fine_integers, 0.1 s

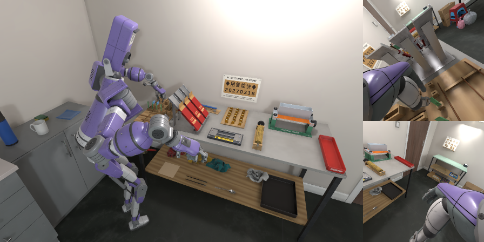R 176 -617 321, 18 19 -97, 76 -65 1, 88, tips 15 -5 124, 24 98 126, 6 98 125, -10 40 66. L 459 261 134, -1 0 -100, -58 82 1, 5, tips 15 -32 124, 15 -61 125, 7 -44 75, -10 -40 66. Base. Camera -164 -1110 881, 44 72 -54, 85 -52 -1
17564,-61721,32098,-27426,-12573,-3669,8792,1513,-468,12426,2377,9804,12564,624,9844,12531,-998,3988,6562,45851,26118,13374,9448,-29871,-103,540,1472,-3214,12433,1542,-6129,12522,661,-4380,7459,-986,-3993,6561,0,0,0

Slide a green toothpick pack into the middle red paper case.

17562,-61742,32084,-27426,-12573,-3663,8800,1518,-491,12429,2371,9862,12561,620,9860,12531,-998,3998,6547,45916,26222,12602,9480,-29886,-191,529,1500,-3176,12430,1531,-6106,12514,658,-4383,7472,-989,-3992,6571,5,4,-1
